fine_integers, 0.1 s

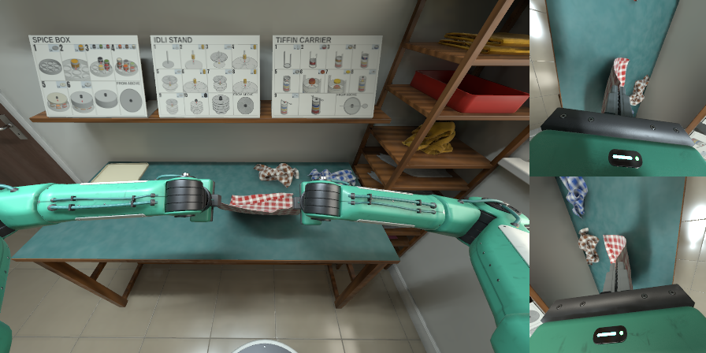R 521 -123 1036, 59 -2 -81, -81 1 -59, 2. L 528 165 1040, 59 -2 -81, 81 -1 59, 2. Base. Head 0 42. Camera 139 0 1506, 74 0 -67, 0 -100 0
52146,-12341,103585,-18514,18768,-6241,196,52787,16543,103972,18651,18418,5946,187,0,0,0,4,7326

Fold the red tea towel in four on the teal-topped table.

53698,-12542,107864,-19366,19457,-5045,0,54162,16363,108376,19357,19299,4892,0,13,8,3,-1,7326
